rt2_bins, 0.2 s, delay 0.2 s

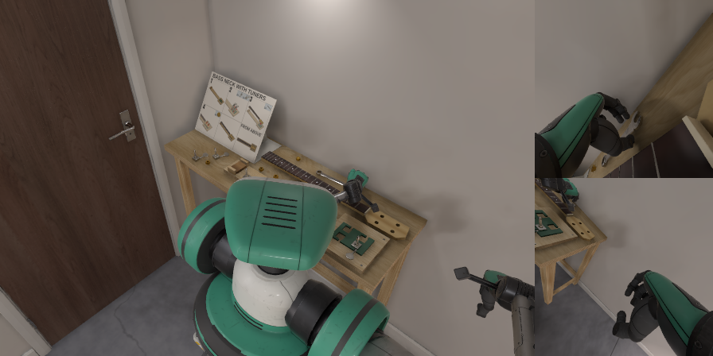R 391 -377 1068, 0 0 -100, 98 22 0, 18, tips 17 24 106, 17 70 108, 7 43 74, -10 41 66, -21 39 59. L 738 172 885, 33 45 -83, -93 0 -37, 29, tips 15 -24 124, 24 -68 125, 6 -69 125, -10 -41 65, -22 -40 58. Base. Camera -319 -311 1890, 56 51 -65, 67 -74 0

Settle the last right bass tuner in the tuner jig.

0 128 128 128 128 128 128 207 128 128 128 128 128 128 128 128 128 128 128 128 128 128 128 125 128 129 124 137 127 178 128 128 128 128 128 128 128 128 128 128 128 128 129 129 129 128 128 128
